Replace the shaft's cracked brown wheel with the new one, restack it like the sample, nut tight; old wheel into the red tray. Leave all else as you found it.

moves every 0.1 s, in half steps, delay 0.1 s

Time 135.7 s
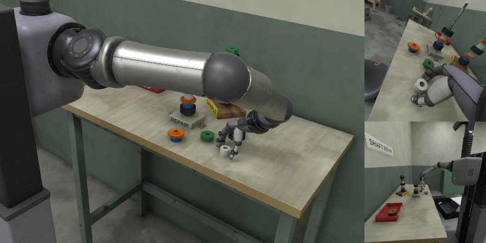C529 R536643474468594486461500592046t513510605i520569606m505568606r492534556e521564411

Rt500508500i500497500m500495499r500500498
Rt500501500i500499500m500498500r500500499
Rt500499500m500501500r500500501
Rt500503500i500496500m500496500r500500501
Rt500511500i500488500m500488500
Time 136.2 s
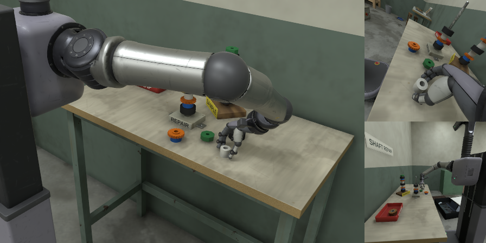C529 R536643474469594487461500592039t513514605i520567606m505565605r492534555e521564411

R498496499t500512500i500487500
Rt500511500i500488500m500489500
Rt500504499i500498499m500498499
R499500502t501509497i499497498m500498498r500500498
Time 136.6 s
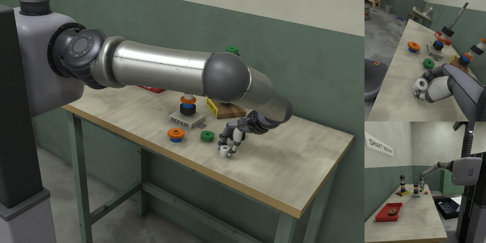C529 R536643473469594487461500592021t512522605i520556606m505555606r492534555e521564411

R499494502t502513496i499496498m500497497
R499460504t501511497r500500497
R494422506t501511497i499493498m500494498
R483392526r500500498
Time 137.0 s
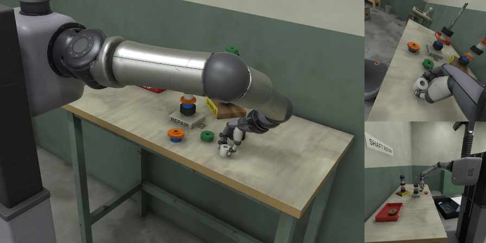C529 R537642474469594486461500592020t513523604i520557605m505556605r492534553e521564411

R471382547r500500498
R460382567
R452386579r500500498
R448388586
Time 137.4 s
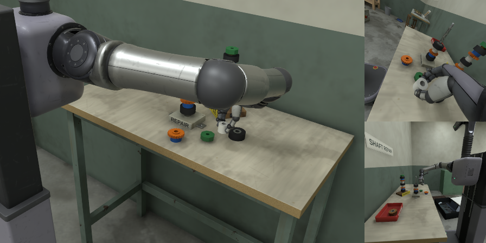C529 R533625479469594487461500592020t512523604i520556605m505555605r492534551e519564407

R445390590r500500498e509430547
R445390590e506428554
R444392592
R444392592r500501499
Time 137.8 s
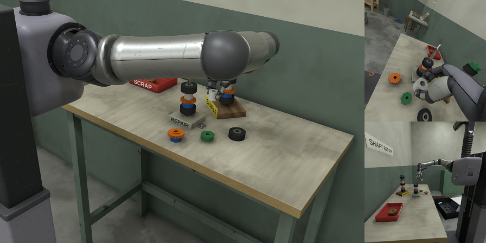C529 R526607493469594486461501592020t512523604i520556605m505555605r492534549e520553413

R444396592
R445414590
R445436588
R449468583r500501499
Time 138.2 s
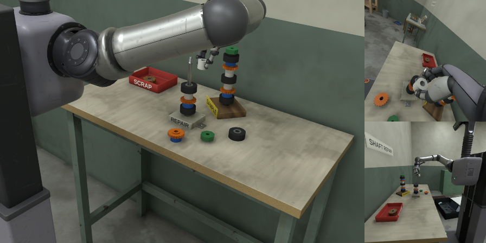C529 R518591508469594486461501592020t512523604i520556605m505555605r492535548e520541424

R456492574
R469504551
R483504528
hold
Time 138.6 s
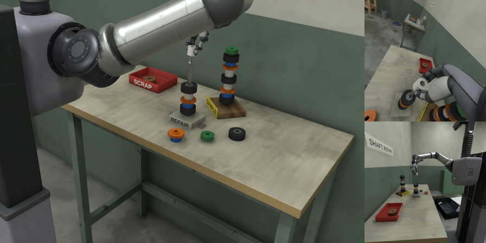C529 R511588520469594486461501592020t512523604i520556605m505555605r492536547e519535435

R495500503
hold
hold
hold
R501506498
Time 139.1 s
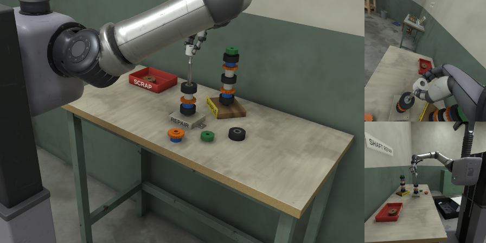C529 R510588521469594487461500592020t512523604i520556605m505555605r492536547e519535436

R501512498
R501518498
R500520500
R500516500
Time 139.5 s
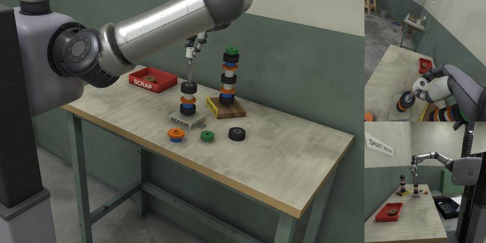C529 R511590521469594486461500592020t512523604i520556605m505555605r492536547e519536436

hold
hold
hold
hold
R497524501
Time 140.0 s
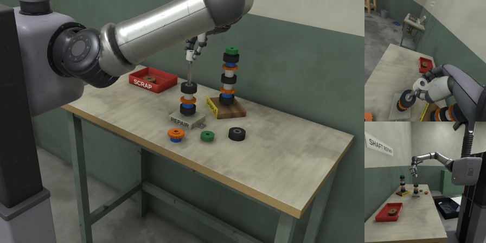C529 R511592521469594487461500592020t512523604i520556605m505555605r492536547e519536436

R497552501t502512497
R498584499
R498602499
R498596499
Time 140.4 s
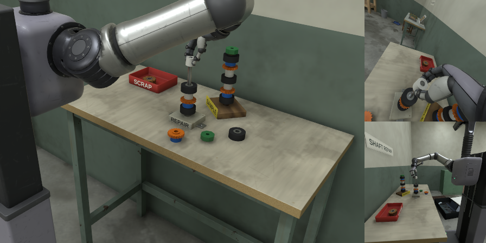C529 R511598521468594486461500592020t513523604i520556605m505555605r492536547e520538437

R497576501
R497546501
hold
hold
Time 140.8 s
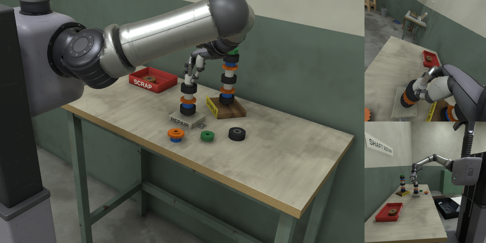C529 R511611521468594486461500592020t513523604i520556605m505555605r492536547e523543439

hold
hold
R498500499t500506498i499497499m500497499
Rt499500500i500499500m500499500
Rt500499500i500502500m500502500
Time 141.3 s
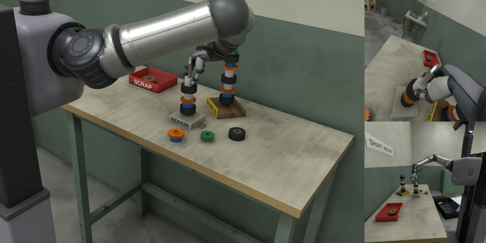C529 R511612521469594487461500592020t513523604i520556605m505555605r492536547e523543440

R503500503t500498500i500503500m500503500
R529492513t500497500i500504500m500505500
R557484524t500492500i500507500m500509500r500499502
R572480516t500485500i500515500m500516500r500499504
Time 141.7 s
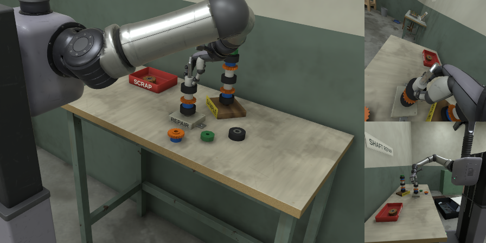C529 R512612521469594487461500592026t513520604i520559605m505558605r492536547e523544440

R568480496t500485500i500514500m500515500r500498505
R549486450r500499505
R527494408r500499504
R498514380m500502500r500500503
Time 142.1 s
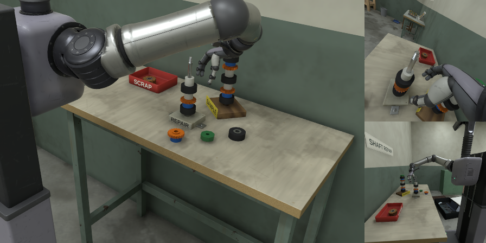C529 R523610521468594486461500592056t513505605i520574605m506574605r492534552e523545441

R472536374e493542368
R444562390
R424582414
R410596439
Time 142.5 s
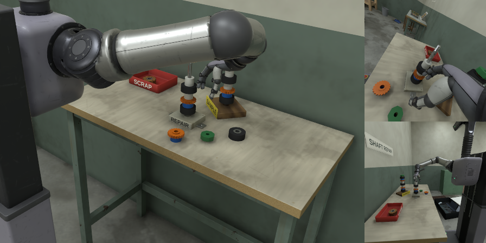C529 R521614502469594487461500592060t513503605i520575605m506576605r492534555e522550422

R407602454
R416590468
R432574475
R455546484
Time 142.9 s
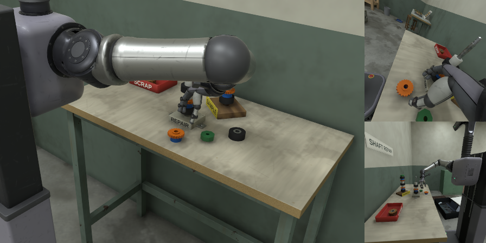C529 R507630494469594487461500592060t513503604i520575605m506576605r492534555e521557413

R475524492t499500500
hold
hold
hold
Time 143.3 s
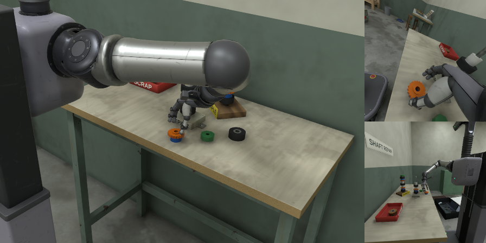C529 R502635492469594487461500592060t513503604i520575605m506576605r492534555e521559413

hold
R499514502
R499528502
R499534502
R500532500
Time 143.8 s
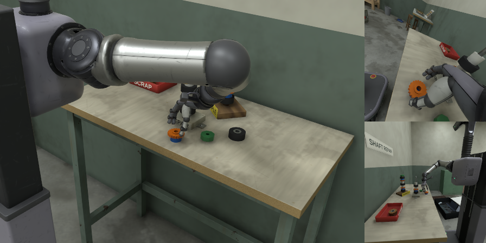C529 R502637492468594487461500592060t512503604i520575605m506576605r492534555e522559414

R497522501
hold
hold
hold
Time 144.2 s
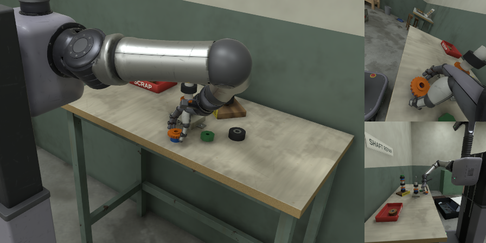C529 R502641492468594486461500592060t512503604i520575605m506576605r492534555e523560416

hold
R500498500t500504500i500496500m500496500
R500496500t500512500i500488500m500488500
Rt500512500i500488500m500488500
Rt500511500i500488500m500488500
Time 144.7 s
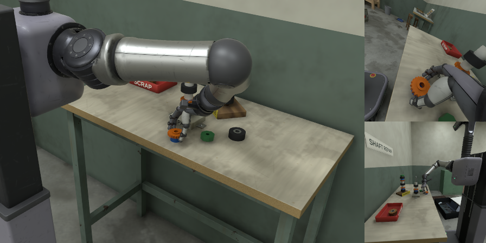C529 R502642492469594487461500592051t512507605i520570605m506571605r492534555e523560416

R497500501t500501500i499499500m499500500
R497494501t501506499i499499499m500500499
R499464502t501512499i499497499m500498499r500500498
R499426504t501513499i499495499m500496499e485496462
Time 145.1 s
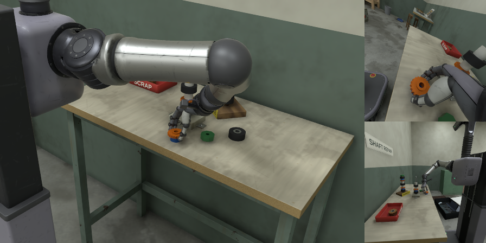C529 R502641492469594487461500592044t512509605i520566606m505566605r492534555e523560416

R500392513t501512499i499493500m500494499r500500497e483488461
R504372522m500493499e486480472
R508366536i500492499r500500498e492464498
R510366543r500500498
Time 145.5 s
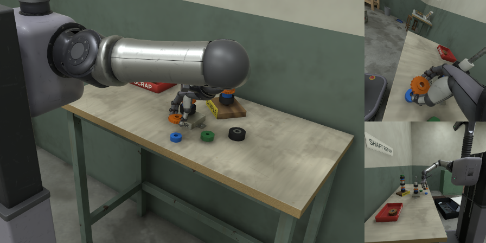C529 R502627493469594487461500592043t513511605i520567606m505566605r492534552e520558411

R511366552
R512368556t500512498m500495499r500500498
R514370563
R515378567t500513498i499494499r500501498
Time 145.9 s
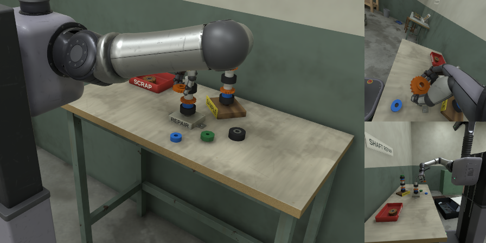C529 R505606501469594486461500592042t513511605i521566605m505566605r492534550e520549415

R515404572
R516436576
R516470576
R517494574r500501499
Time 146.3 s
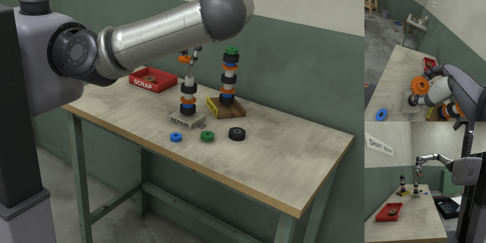C529 R508590511469594486461500592042t512511604i520566605m505566605r492535548e519538425

R511504554
hold
hold
hold
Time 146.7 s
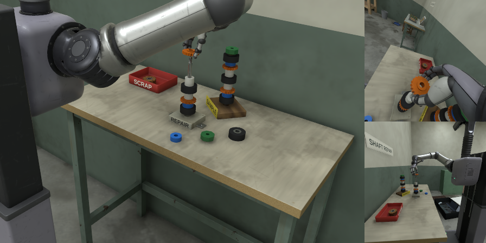C529 R510590521468594486461500592042t512511604i520566605m505566605r492536547e519536435

hold
R499504502
R499510502
R498518499
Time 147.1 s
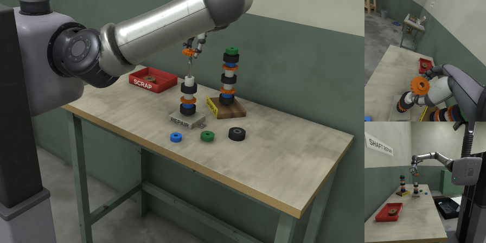C529 R510590521469594486461500592042t512511604i520566605m505566605r492536547e519536436

R498526499
R498552499
R498576499
R498586499
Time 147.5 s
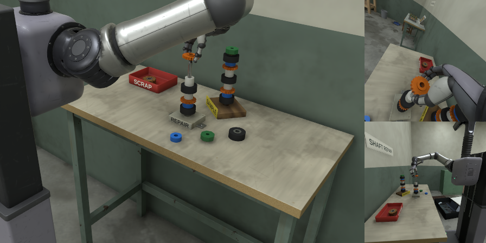C529 R510594521469594487461500592042t512511604i520566605m505566605r492536547e520538436

R497578501
R497554501
hold
hold
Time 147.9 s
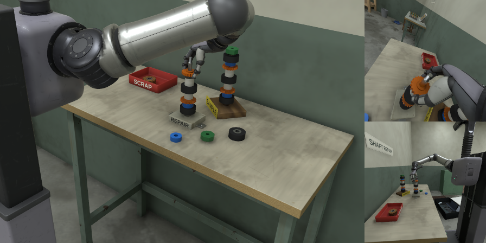C529 R510606521468594486461500592042t512511604i520566605m505566605r492536547e522542438

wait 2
Rt501506500i499497500m500497500
R497498501t500499500i500499500m500499500
R497500501t500498500i500502500m500502500
R501498503t500498500i500503500m500503500
R524482512t500497500i500504500m500504500
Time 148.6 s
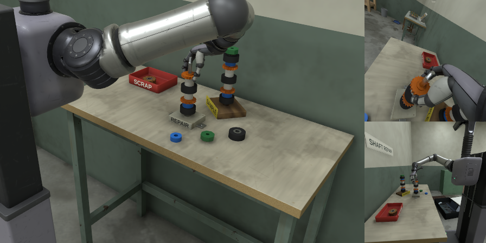C529 R510608521469594487461500592045t512509604i520566605m505566605r492536547e522542438

R547464519t500495500i500506500m500507500r500499502
R560454508t500496500i500505500r500499504
R559456487t500498500r500499504
R546470445r500499505
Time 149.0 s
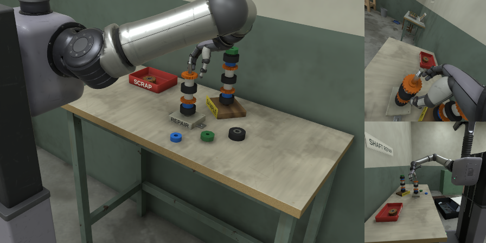C529 R516604523469594486461500592056t512505604i520573605m505573606r492535549e522542440

R532486410r500499504
R510514388e499534389
R489542386r500500502e497554382
R465572403
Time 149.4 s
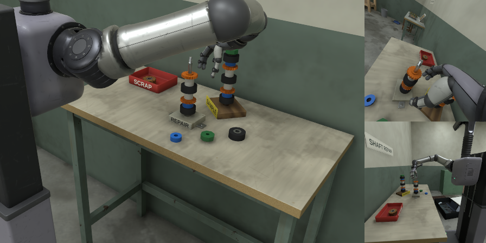C529 R522601512469594487461500592057t512504604i520574605m505574605r492534554e522544430

R448594425
R437608447
R431614460
R428616467
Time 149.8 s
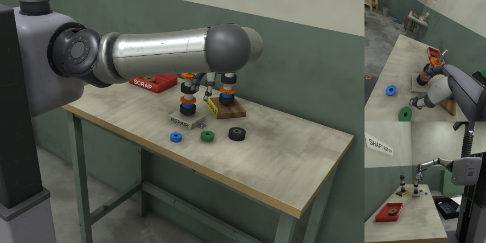C529 R516614498469594487461500592057t512504604i520574605m505574605r492534555e521553415

R429612472
R440596477
R453574483
R469546491
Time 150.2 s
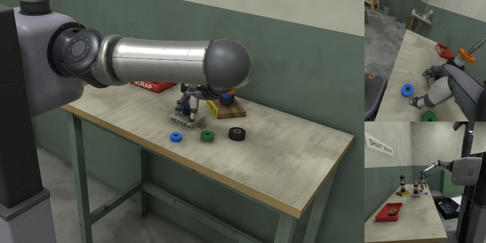C529 R506632493469594486461500592057t512504604i520574605m505574605r492534555e521559413

hold
hold
hold
hold
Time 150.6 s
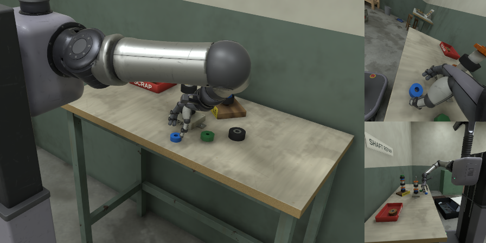C529 R502638492469594487461500592057t512504604i520574605m505574605r492534555e522560414

hold
R498514499t501502500i499499500m500499500
R500526500t501506500i499497500m500497499r500500499
R500534500t500503500i500496500m500497500r499500500
R499532502t500503500i500498500
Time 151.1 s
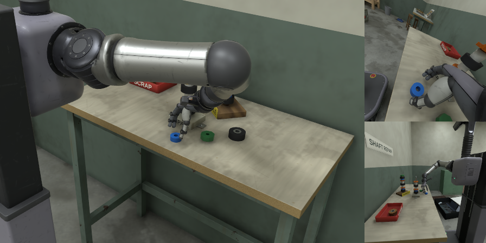C529 R502640492468594486461500592054t513506604i520573605m505573605r492534555e522560415

Rt500507500i500496500m500496500r500500499
Rt500502500i500499500m500499500r501500500
Rt500506500i500496500m500497500r500500499
Rt500498500i500501500m500500501r500500501
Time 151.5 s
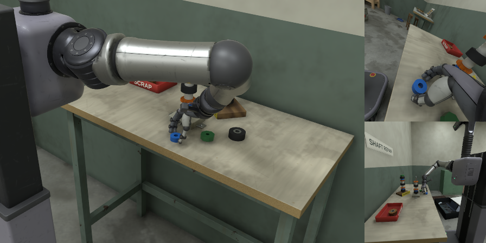C529 R502644492469594487461500592045t513512605i520569605m505569605r492534555e523560417

Ri500501500m500500501
Rm500501500
Rt500504500i500495500m500496500
Rt500512500i500488500m500488500
Rt500512500i500488500
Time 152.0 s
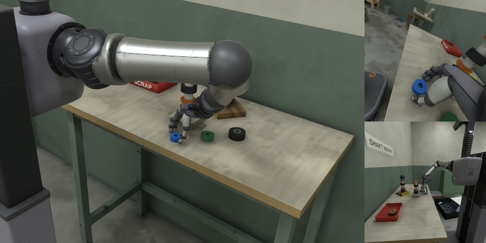C529 R502644492469594487461500592042t513512605i520566605m506568605r492534556e523561417

Rt500511500i500489500m500487500
Rt500501499i500499499m500500499
Rt501506498i499498499m499500499r500500498
R498496499t501511497i499496498m499498498
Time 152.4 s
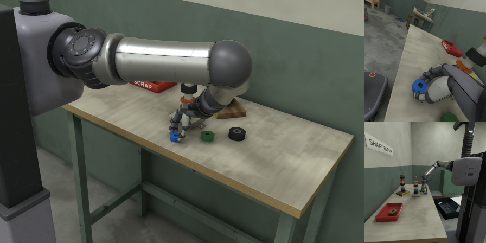C529 R502644492469594487461500592028t513518605i520559605m506559605r492534555e523561417

R499462502t501507498i499497499m500499499r500500497
R500422506t500507499i500495499m500497499
R503388518r500500498e483486459
R504370528r500500498
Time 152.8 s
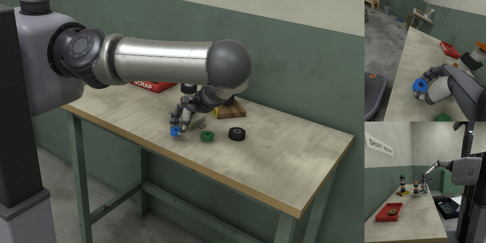C529 R502637492469594487461500592027t513520604i520560605m505560605r492534552e522560415

R508366540t501507499r500500498
R512364550
R512364554r500500498
R512364556
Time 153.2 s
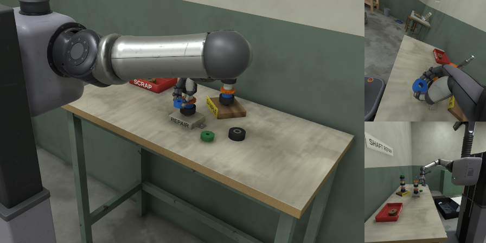C529 R504616498469594487461500592027t512520604i520559605m505559605r492534550e521554414

R511364558
R513368560m500498500r500501499
R513390565
R514420569
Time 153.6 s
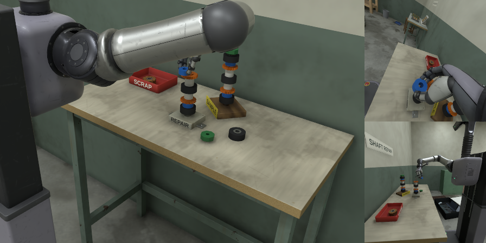C529 R507595507469594486461500592027t512520604i520559605m505559605r492534549e520544420

R515458572
R515486572i499495499r500501499
R511500554
hold
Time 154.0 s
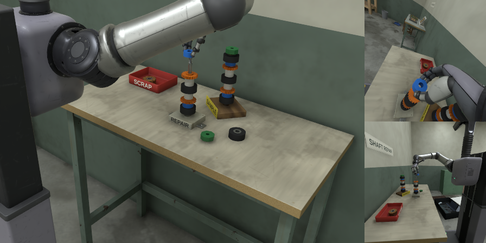C529 R510588518469594486461500592027t512520604i520559605m505559605r492535548e519537431

R500502513
hold
hold
hold
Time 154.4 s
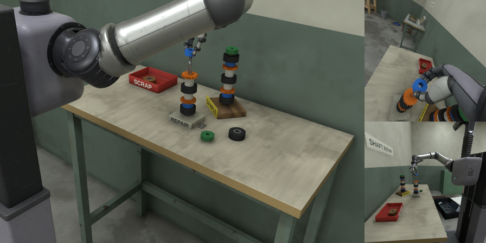C529 R510589521469594487461500592027t512520604i520559605m505559605r492536547e519536435

R498504499
R501508498
R501514498
R499522497
R498542499
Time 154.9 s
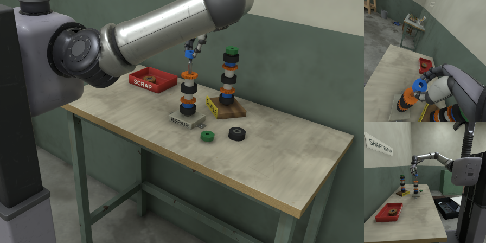C529 R511590521469594486461500592027t512520604i520559605m505559605r492536547e520537435

R498560499
R498566499
R498560499
R498540499
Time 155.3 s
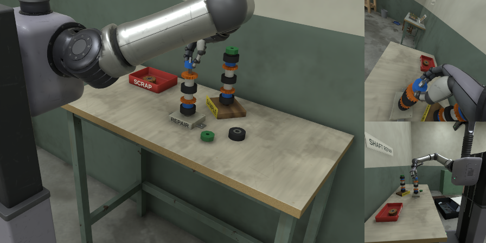C529 R511599521468594486461500592027t512520604i520559605m505559605r492536547e521539436

hold
R497508501
hold
hold
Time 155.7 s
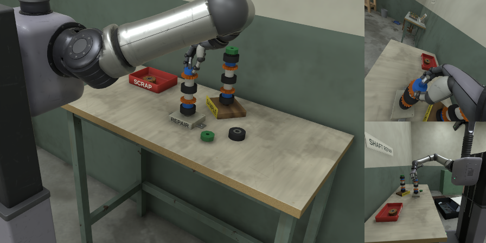C529 R511603521468594486461500592027t512520604i520559605m505559605r492536547e522541437

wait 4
Rt501505499i499496499
R498498499t500501500i500499500m500499500
Rt500499500i500501500m500501500
R502496501t500498500i500503500m500503500
